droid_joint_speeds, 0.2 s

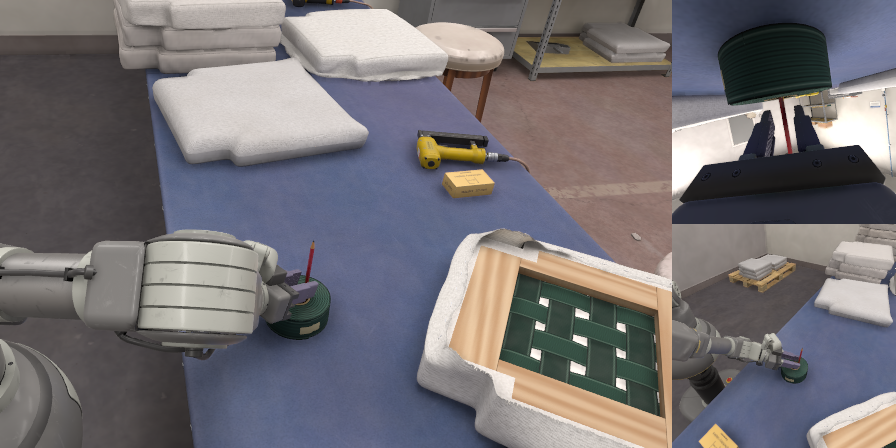R joints 70 69 45 130 -18 -54 -47, 531 -165 77, 92 -5 -38, 6 100 0, 30. Torso joints 104. Camera -83 -623 799, 67 44 -61, 61 -78 11

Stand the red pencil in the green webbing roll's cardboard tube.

[0.03, -0.01, -0.01, 0.07, -0.02, -0.04, -0.01, 0.57, 0.000]
